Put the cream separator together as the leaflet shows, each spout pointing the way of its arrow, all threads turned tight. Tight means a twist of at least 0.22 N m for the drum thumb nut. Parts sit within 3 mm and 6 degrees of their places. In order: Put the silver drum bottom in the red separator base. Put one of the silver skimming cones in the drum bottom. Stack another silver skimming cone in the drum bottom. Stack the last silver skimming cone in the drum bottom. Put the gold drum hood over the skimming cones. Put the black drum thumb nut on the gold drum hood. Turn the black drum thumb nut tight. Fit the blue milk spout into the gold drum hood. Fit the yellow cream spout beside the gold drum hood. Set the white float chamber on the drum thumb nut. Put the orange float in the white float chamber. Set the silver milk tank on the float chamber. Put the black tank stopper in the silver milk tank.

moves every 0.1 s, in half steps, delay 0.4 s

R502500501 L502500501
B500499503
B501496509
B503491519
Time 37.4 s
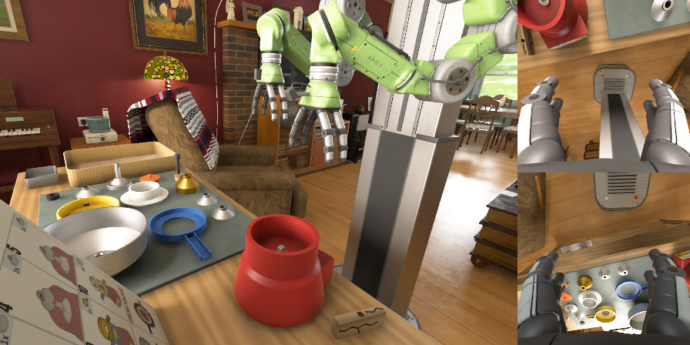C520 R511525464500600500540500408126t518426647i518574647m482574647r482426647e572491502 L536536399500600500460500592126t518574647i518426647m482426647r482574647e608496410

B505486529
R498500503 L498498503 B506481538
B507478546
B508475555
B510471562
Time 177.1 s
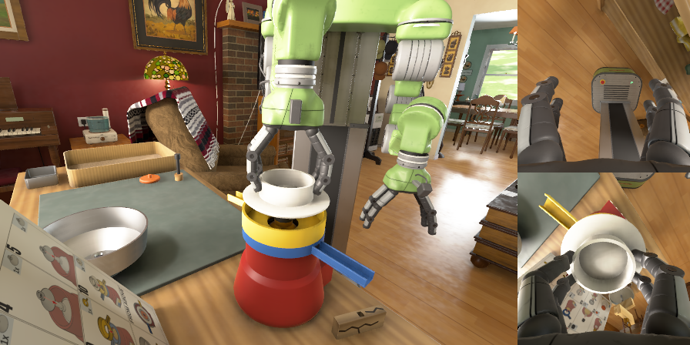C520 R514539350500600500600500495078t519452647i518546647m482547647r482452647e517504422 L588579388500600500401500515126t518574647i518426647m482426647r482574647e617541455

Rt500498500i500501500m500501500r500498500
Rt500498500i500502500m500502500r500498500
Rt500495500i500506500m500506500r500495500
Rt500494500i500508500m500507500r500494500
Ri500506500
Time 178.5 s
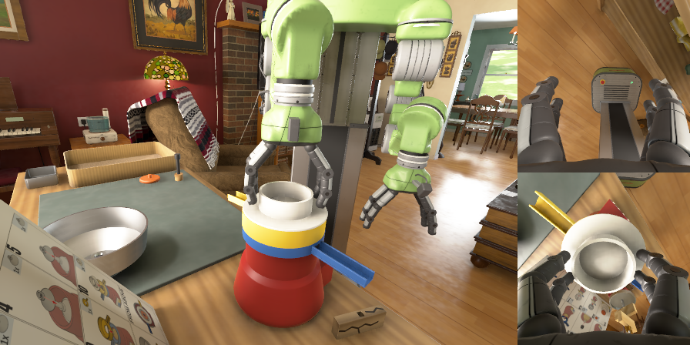C520 R513544350500600500600500495096t519444647i518556647m482556647r482444647e517508422 L588579388500600500401500515126t518574647i518426647m482426647r482574647e617541455

R501438503t500510500i500493500m500493500r500508500
R501448503t500513500i500489500m500489500r500512500
R501468503i500489500m500489500r500512500
Ri500489500m500489500r500512500
Rt500502500i500489500m500489500r500512500
Rt500503500i500488500m500488500r500512500
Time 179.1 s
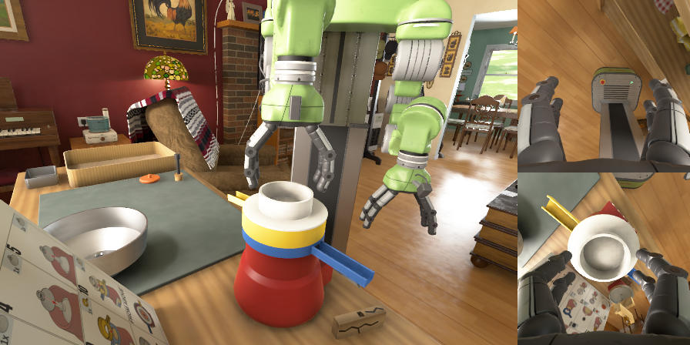C520 R513534350500600500600500495085t519451647i518552647m482552647r482449647e517498422 L588579388500600500401500515126t518574647i518426647m482426647r482574647e617541455

Rt500506500i500488500m500488500r500512500
Rt500511500i500488500m500488500r500512500 B504503500
Rt500512500i500487500m500487500r500511500 B512511500
Rt500512500i500494500m500494500r500505500 B519517500
Rt500512500i500494500m500494500r500505500 B519517500
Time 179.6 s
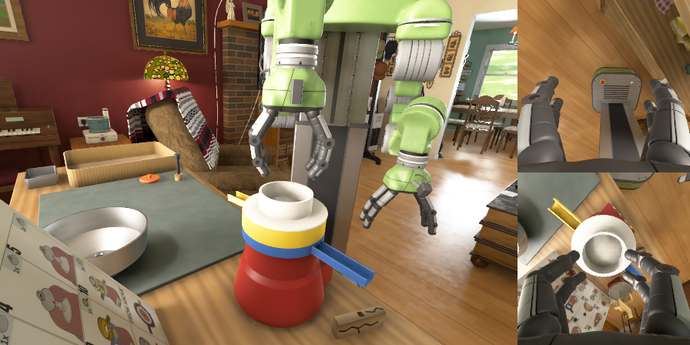C520 R513532350500600500600500495060t519459647i518535647m482535647r482467647e517497422 L588579388500600500401500515126t518574647i518426647m482426647r482574647e617541455

Rt500505499i500493498m500493498r500507498 B512510500
Rt500502500i500497500m500498500r500502500
Rt500503499i500496499m500496499r500503499
Rt500510497i500489496m500489496r500510496
Rt500501500i500499500m500499500r500501500
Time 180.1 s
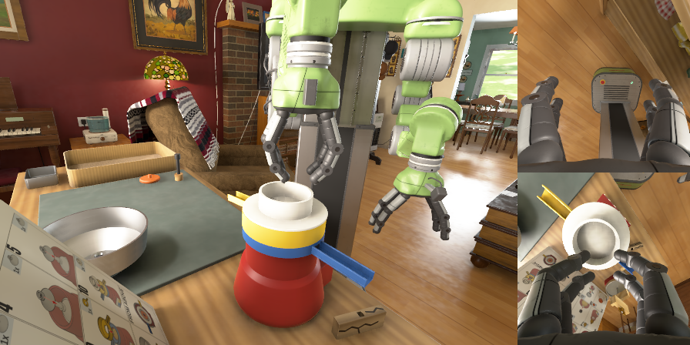C520 R520533340500600501600500495027t519478647i518520647m482520647r482480646e522497414 L594580378499600501401499515126t518574647i518426647m482426647r482574647e622541447

Rt500499501i500504501m500504501r500496501
R505504492
hold
hold
hold
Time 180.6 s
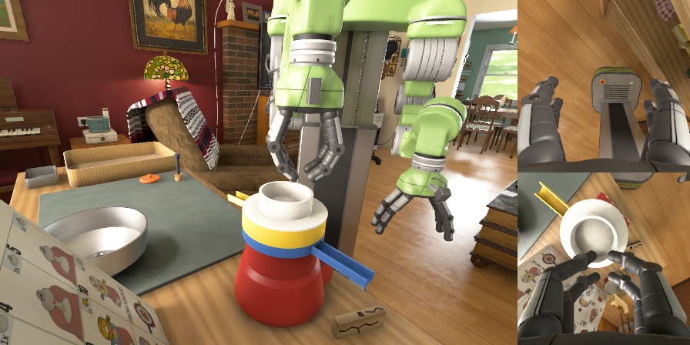C520 R518531343500600500600500494016t519482646i518514645m482514645r482486645e522497414 L593578381500600500401500515126t518574647i518426647m482426647r482574647e622541447

R462496504
R423498500500502500500
R395502500497510501500
R379506507494518501500
R374510518494522501500
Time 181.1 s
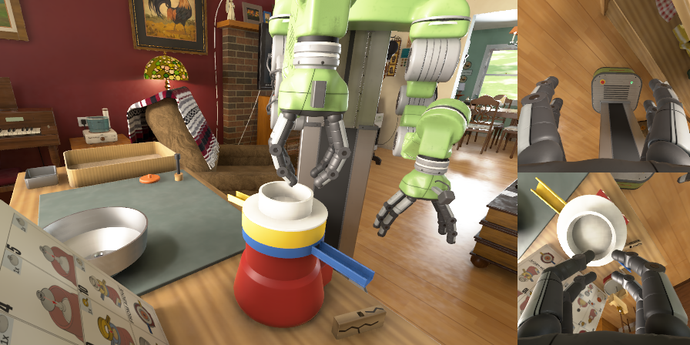C520 R518532342500600500600500495023t519480647i518519646m482520646r482480646e521497414 L593579380500600500401500515126t518574647i518426647m482426647r482574647e622541447

R374516528493526503500
R379520535492530502500
R383522543491534503500
R390524555491536506500
R394524567491538506500
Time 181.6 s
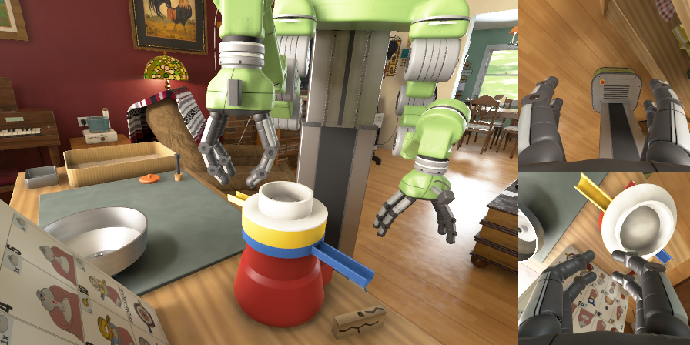C520 R484534345500600496598500478023t519480647i518519646m482520646r482480646e508501415 L593579380500600500401500515126t518574647i518426647m482426647r482574647e622541447

R404524578491540506500
R412522586491544506500e485540552
R420524596492546509500e492542557 Le498498499
R428522603492546509500
R439524608493546510500
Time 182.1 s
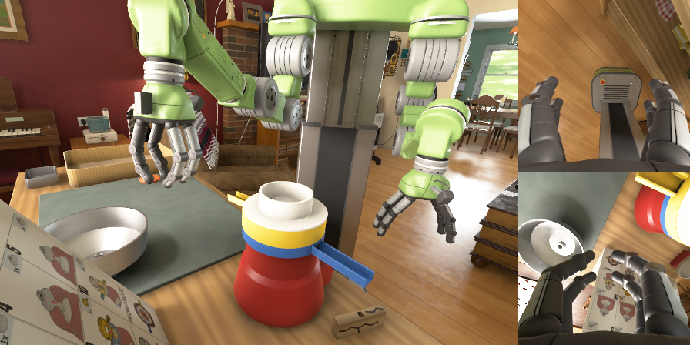C520 R454541360494599488585499447023t519480647i518519646m482520646r482480646e498513424 L593579380500600500401500515126t518574647i518426647m482426647r482574647e622541447

R447522611495546511500
R453524615495546511500
R459524617496546509500
R464526620498544511500
R466524621500544512500
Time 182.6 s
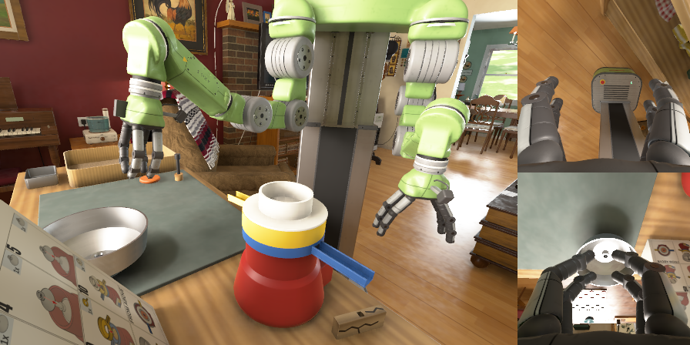C520 R436547385482597486558499419023t519480647i518519646m482520646r482480646e497526439 L593579380500600500401500515126t518574647i518426647m482426647r482574647e622541447

R469524621500542512500
R470524622501542510500
R470526622501540510500
R470526619502538511500e517520528
R469526621503538509500
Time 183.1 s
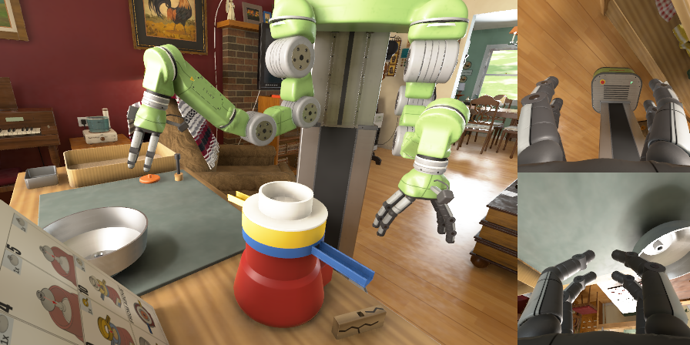C520 R424554420466594493517499401023t519480647i518519646m482520646r482480646e503537452 L593579380500600500401500515126t518574647i518426647m482426647r482574647e622541447

R467524620503538509500
R463524619503536509500
R459524617504532508500
R455526612503526507500
R455528602504518505500
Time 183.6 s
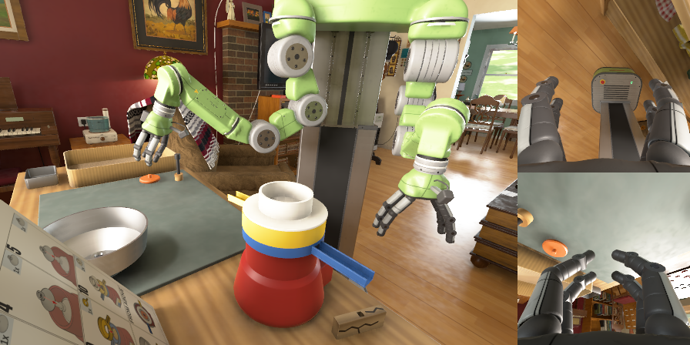C520 R416560450459591506484499401024t519480647i518519646m482520646r482480646e506544459 L593579380500600500401500515126t518574647i518426647m482426647r482574647e622541447

R464536577503510502500
R475544548
R487540523
R497530505
R500514500 L503500499
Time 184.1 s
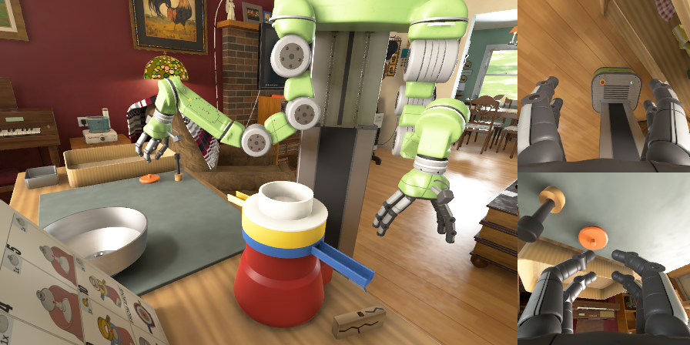C520 R404568479457588518461500408024t519480647i518519646m482520646r482480646e500547464 L593579380500600500401500515126t518574647i518426647m482426647r482574647e622541447

R503504499
hold
hold
hold
hold
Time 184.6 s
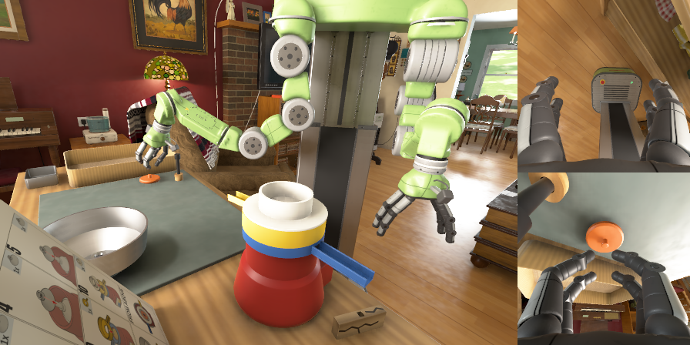C520 R402576484457588519460500408024t519480647i518519646m482520646r482480646e500550465 L593579380500600500401500515126t518574647i518426647m482426647r482574647e622541447

R501498498
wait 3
R491520503
R478540505t500503500i500498500m500498500r500501500
R480544506t500505500i500496500m500496500r500504500
R487536506501500503500t500505500i500496500m500496500
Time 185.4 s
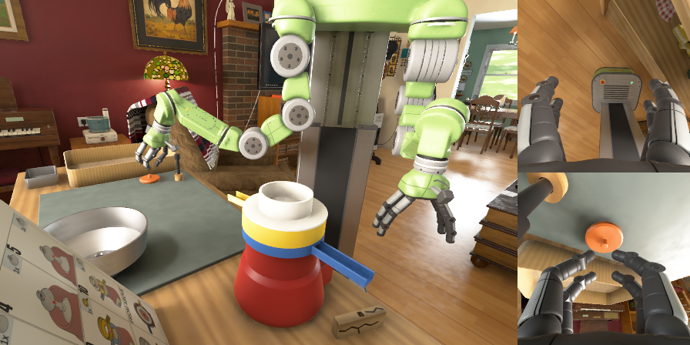C520 R402576483457588519460500408024t519480647i518519646m482520646r482480646e500550465 L593579380500600500401500515126t518574647i518426647m482426647r482574647e622541447

R497522505t500505500i500496500m500496500r500504500
R502506501t500505500i500496500m500496500r500504500
Rt500505500i500495500m500496500
Rt499500500i500500501m500496500r500504500
Rt500499500i500501500m500496501r500504501
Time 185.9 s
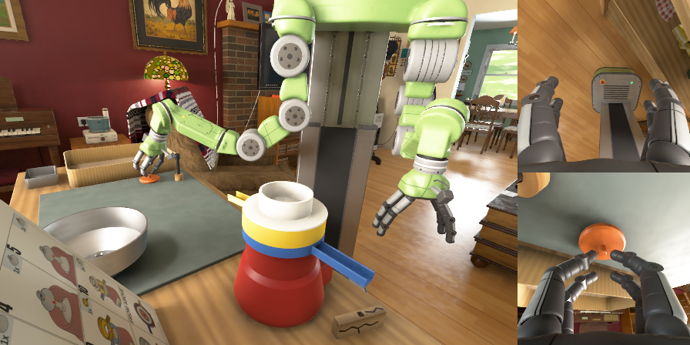C520 R397585484456588519460500408015t519485647i518516646m482516646r482483646e499552465 L593579380500600500401500515126t518574647i518426647m482426647r482574647e622541447

Rm500496500
Rm500495500r500504500
Rm500494500r500506500
Rr500506500
Rt500503499i500497499m500498499r500502499
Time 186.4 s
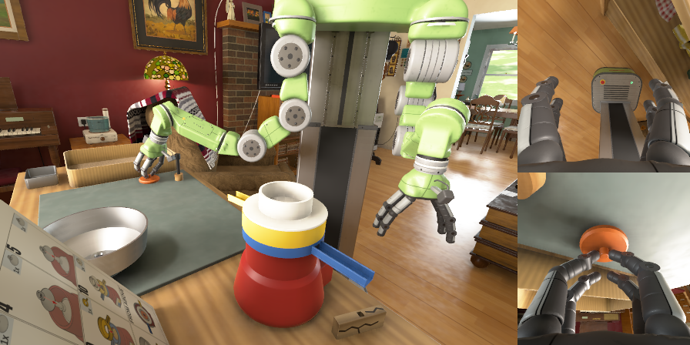C520 R397585484456588519460500408012t518487647i518515647m482510647r482489647e499552465 L593579380500600500401500515126t518574647i518426647m482426647r482574647e622541447

Rt500507497i500490496m500492495r500507495
Rt500511495i500484494m500486492r500513492
Rt500510496i500486494
Rt500506498i500492497m500493497r500507497
Rt500504499i500494498m500495498r500505498
hold
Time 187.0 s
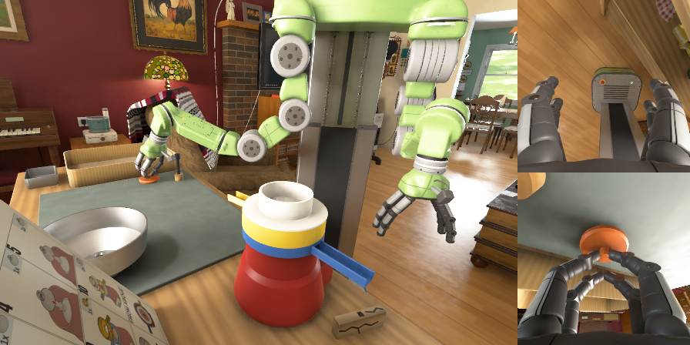C520 R398586484456588519460500408009t518489646i518514646m482505646r482493646e499552465 L593579380500600500401500515126t518574647i518426647m482426647r482574647e622541447

Ri500493498
R503494499
R501474491
R502452475
R507446442500496500500
R510452411500488500500
R512458391498480499500t500506497i500492497m500494497r500507497
R516460381498476499500t500507497i500491496m500492496r500508496
R521460380500472500500t500508497i500489496m500490496r500510496
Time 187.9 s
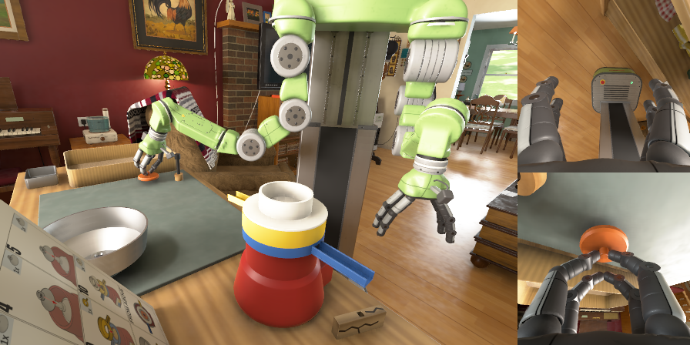C520 R398579480456588519461500408009t518488647i518514646m482505646r482493646e498550464 L593579380500600500401500515126t518574647i518426647m482426647r482574647e622541447

R525460382500468500500t500509497i500487495m500489495r500511495
R530458381498466499500t500510496i500486494m500487494r500513494
R533458383498464499500t500511495i500484493m500486493r500514493
R540460385497462501500
R545460388497460501500
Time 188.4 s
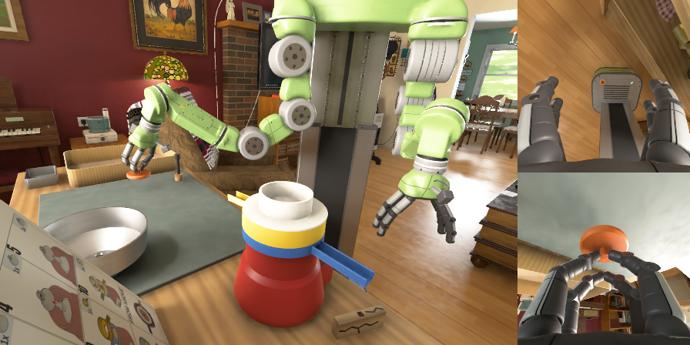C520 R402567447453588508484501401009t518489646i518514646m482505646r482494646e499547457 L593579380500600500401500515126t518574647i518426647m482426647r482574647e622541447

R551460390500458500500
R554460392500456500500
R559460395498456499500
R567460398498456499500
R571460403498454499500
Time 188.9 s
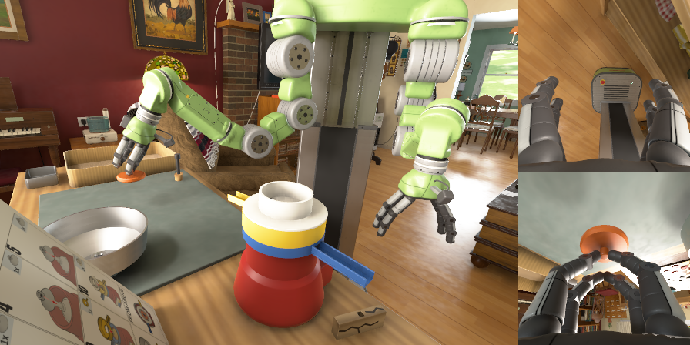C520 R412558418452588493515500401008t518489646i518513646m482505646r482494645e500544450 L593579380500600500401500515126t518574647i518426647m482426647r482574647e622541447

R576460406498454499500
R581460412498454499500
R586460416498454499500
R590460421498456499500
R595460424500458500500e515472477
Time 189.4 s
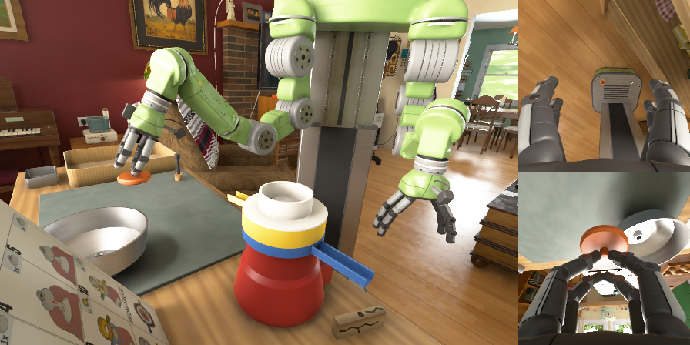C520 R431546387460588473557500418008t518489646i518513646m482505646r482494645e502539443 L593579380500600500401500515126t518574647i518426647m482426647r482574647e622541447

R599460429500458500500e519470479 Le500500500
R602460433498458499500
R604460439498462499500
R607458443498464499500
R611460448498464499500
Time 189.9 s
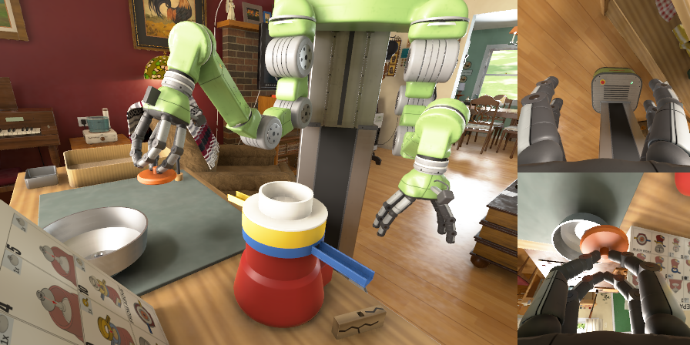C520 R454537366472588461582501443008t518489646i518513646m482505646r482494645e506532436 L593579380500600500401500515126t518574647i518426647m482426647r482574647e622541447

R613460452498466499500
R614460457498470499500
R616462461498472499500
R610478467500478500500
R601496473500486500500t500508496i500487495m500488494r500512495
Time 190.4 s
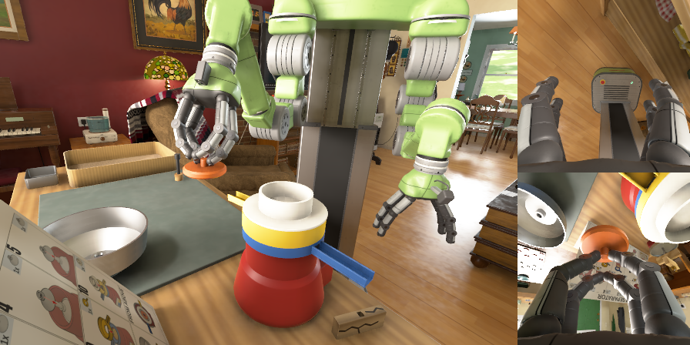C520 R483527350488588454597501475008t518489646i518513646m482505646r482494645e512525429 L593579380500600500401500515126t518574647i518426647m482426647r482574647e622541447

R582512480i500488495m500490495r500510495
R559516486499498497500t500504498i500493498m500495498r500505498
R532512495
hold
hold
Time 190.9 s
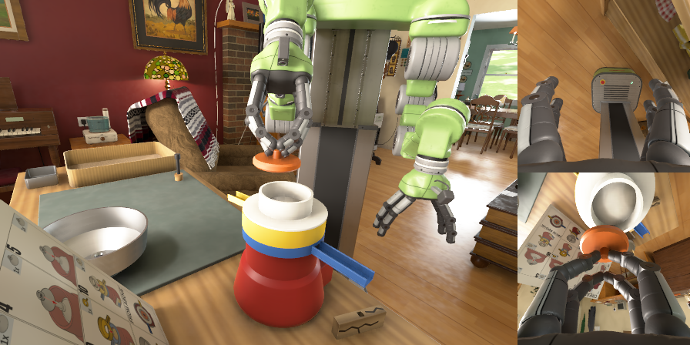C520 R513521340496588452600501494008t518489646i518514646m482505646r482494646e521522424 L593579380500600500401500515126t518574647i518426647m482426647r482574647e622541447

hold
hold
hold
hold
R498498503
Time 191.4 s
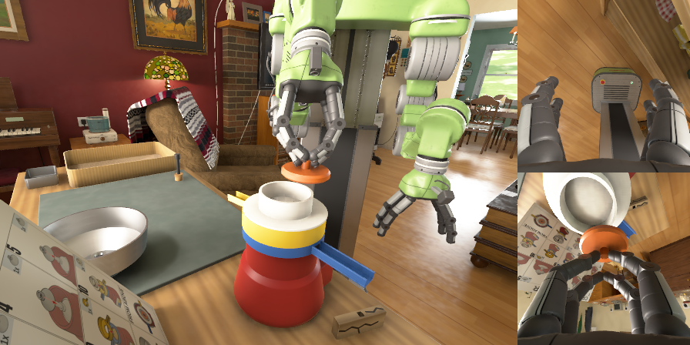C520 R518524339497588452600500495009t518489646i518514647m482505646r482493646e523523423 L593579380500600500401500515126t518574647i518426647m482426647r482574647e622541447

hold
hold
hold
B497497500
B489490500
B481482500
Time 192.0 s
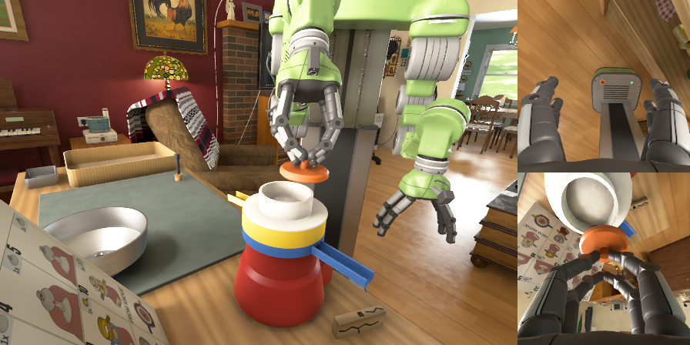C520 R518524339497588452600500495009t518489646i518514647m482505646r482493646e523523423 L593579380500600500401500515126t518574647i518426647m482426647r482574647e622541447

B480480500
B487487500
hold
hold
hold
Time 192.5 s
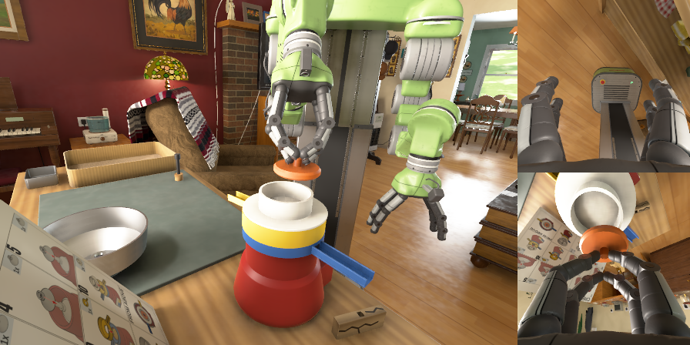C520 R513523346497588452600500495009t518489646i518514647m482505646r482493646e517523431 L588579387500600500401500515126t518574647i518426647m482426647r482574647e617541454

hold
hold
R494494513
hold
hold
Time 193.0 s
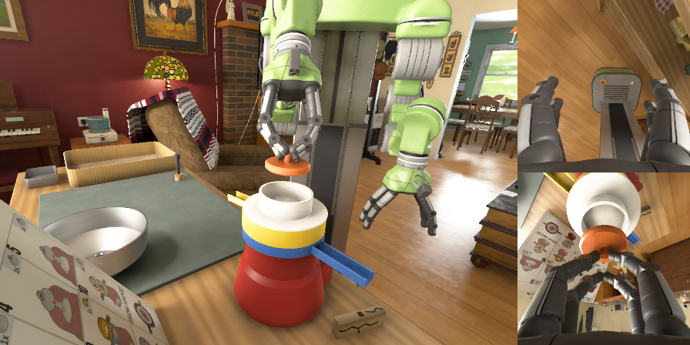C520 R513524346497588453600500495009t518489646i518514647m482505646r482493646e517523431 L588579387499600501401499515126t518574647i518426647m482426647r482574647e616541455

hold
R505502496
R507504497
R506522499
R502540501
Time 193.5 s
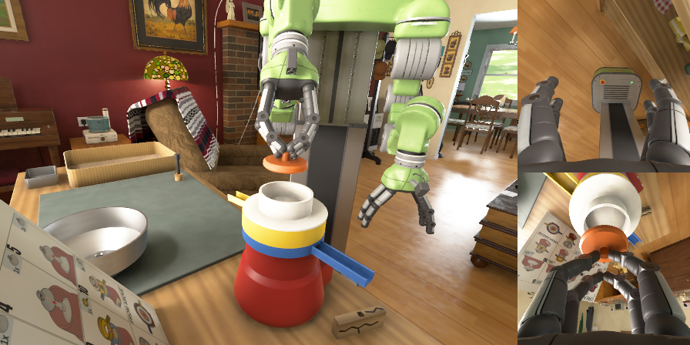C520 R512524347497588452600500495009t518489646i518514647m482505646r482493646e517523431 L587579388500600500401500515126t518574647i518426647m482426647r482574647e616541455

R499538502
R500524500
hold
hold
hold
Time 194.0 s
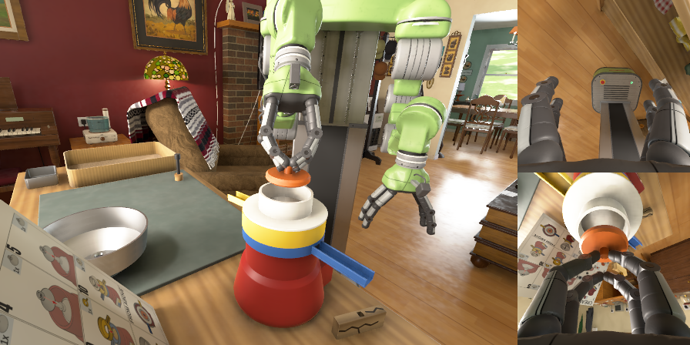C520 R513530346497588452600500495009t518489646i518514647m482505646r482493646e517528432 L587579388500600500401500515126t518574647i518426647m482426647r482574647e616541455

hold
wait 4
R499514504
R499528509
R498536506
R501534503
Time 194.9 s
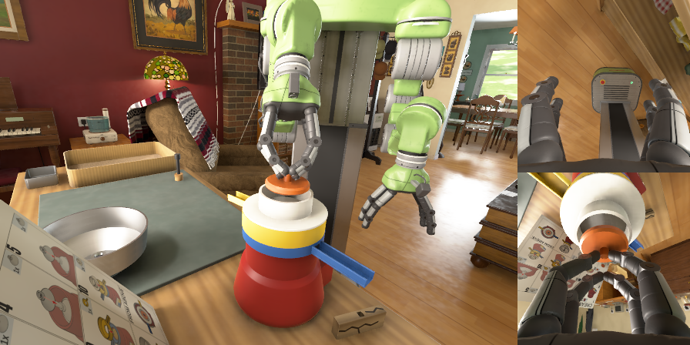C520 R513532346497588452600500495009t518489646i518514647m482505646r482493646e517529432 L587579388500600500401500515126t518574647i518426647m482426647r482574647e616541455

R501528503
R501520503
hold
hold
hold
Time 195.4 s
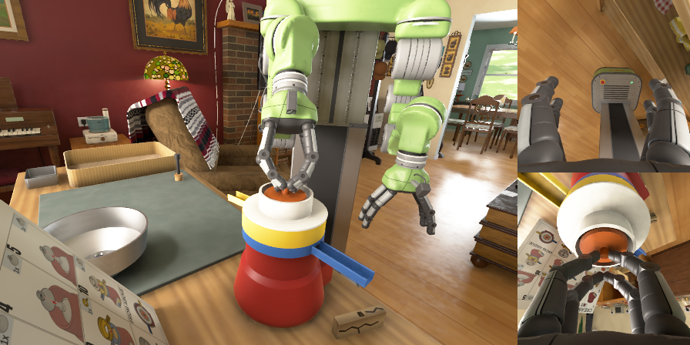C520 R513540347497588452600500495009t518489646i518514647m482505646r482493646e517535435 L587579388500600500401500515126t518574647i518426647m482426647r482574647e616541455

Rt500503499i500494498m500496498r500504498
Rt500501499i500498499m500499499r500501499
Rt500499500i500501500m500501500r500499500
Rt500499500i500502500m500501500r500499500
Rt500498500i500502500m500502500r500498500
Rt500498500i500503500m500503500r500498500
Rt500496500i500504500m500506500r500494500
Rt500498500m500509500r500493500
Rt500498500
Rr500496501
